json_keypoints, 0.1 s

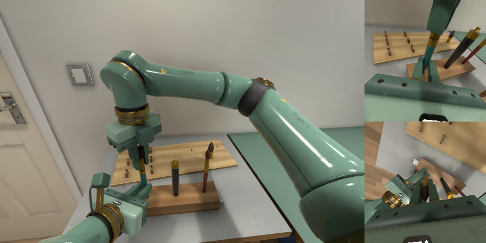R 498 -152 994, 1 0 -100, 19 -98 0, 15. L 496 -149 903, 51 -79 -35, -84 -54 1, 14. Base. Head -38 27. Camera 205 -56 1255, 70 -55 -46, -61 -79 0
{"right": {"points": [496.0, -152.2, 1113.6, 494.3, -134.4, 993.6, 501.0, -169.2, 993.6]}, "left": {"points": [434.6, -54.4, 945.0, 481.3, -157.9, 902.7, 509.9, -139.4, 902.6]}, "base": [0.0, 0.0, 0.000], "head": [-0.662, 0.472]}

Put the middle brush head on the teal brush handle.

{"right": {"points": [496.5, -152.8, 1112.0, 501.6, -142.2, 992.1, 495.0, -161.3, 991.9]}, "left": {"points": [434.7, -54.0, 945.0, 487.3, -154.0, 903.1, 504.5, -142.8, 903.0]}, "base": [-0.1, 0.0, 0.000], "head": [-0.660, 0.472]}
